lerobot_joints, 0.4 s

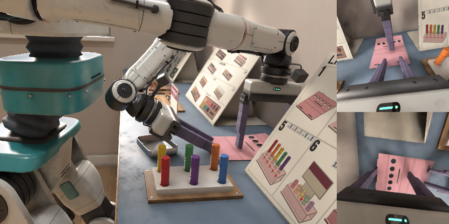R joints 82 -3 -89 40 -95 87 -56, 574 -15 18, -4 -1 -100, -99 -16 4, 110. L joints 85 -16 -127 102 -144 104 -39, 438 -38 18, 86 15 -49, 17 -98 0, 45. Torso joints 327. Base. Camera 347 -691 293, -3 96 -29, 100 4 4
{"right_j1.pos": 81.5, "right_j2.pos": -3.0, "right_j3.pos": -88.8, "right_j4.pos": 40.4, "right_j5.pos": -95.4, "right_j6.pos": 86.6, "right_j7.pos": -55.5, "right_grip.pos": 86, "left_j1.pos": 84.6, "left_j2.pos": -16.2, "left_j3.pos": -126.7, "left_j4.pos": 101.9, "left_j5.pos": -144.4, "left_j6.pos": 104.2, "left_j7.pos": -38.7, "left_grip.pos": 35, "t1.pos": 326.7, "forward.pos": 0.0, "left.pos": 0.0, "turn_left.pos": 0.0}

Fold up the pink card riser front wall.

{"right_j1.pos": 85.6, "right_j2.pos": 2.4, "right_j3.pos": -87.2, "right_j4.pos": 52.7, "right_j5.pos": -93.4, "right_j6.pos": 91.3, "right_j7.pos": -48.8, "right_grip.pos": 86, "left_j1.pos": 84.2, "left_j2.pos": -15.5, "left_j3.pos": -126.7, "left_j4.pos": 101.9, "left_j5.pos": -144.2, "left_j6.pos": 102.5, "left_j7.pos": -38.7, "left_grip.pos": 35, "t1.pos": 326.0, "forward.pos": 0.1, "left.pos": 0.0, "turn_left.pos": 0.0}
